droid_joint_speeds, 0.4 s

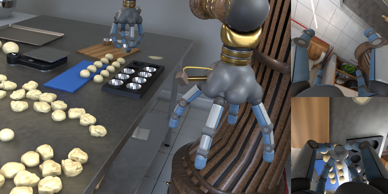R joints 72 42 -104 109 40 -95 -54, 542 -255 95, 0 0 -100, -9 100 0, 57, tips 0 -39 178, 38 0 179, 0 38 179, -37 0 179. L joints -1 49 79 87 -48 -97 55, 533 677 166, 0 0 -100, 71 -71 0, 195, tips 0 110 179, 110 0 179, 0 -110 179, -110 0 179. Torso joints 517. Base. Camera 887 1231 543, -27 -86 -42, -96 26 9

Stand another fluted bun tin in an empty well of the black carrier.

[-0.41, -0.14, 0.02, -0.03, -0.12, -0.04, 0.15, 0.78, 0.000, 0.000, 0.000, 0.000, 0.000, 0.000, 0.000, 0.000, 0.000, 0.000, 0.000, 0.000, 0.00, 0.00, 0.00, 0.00, 0.00, 0.00, 0.00, 0.00, 0.000, 0.000, 0.000, 0.000, 0.000, 0.000, 0.000, 0.000, 0.000, 0.000, 0.000, 0.000, 0.000, 0.000, 0.000, 0.000]
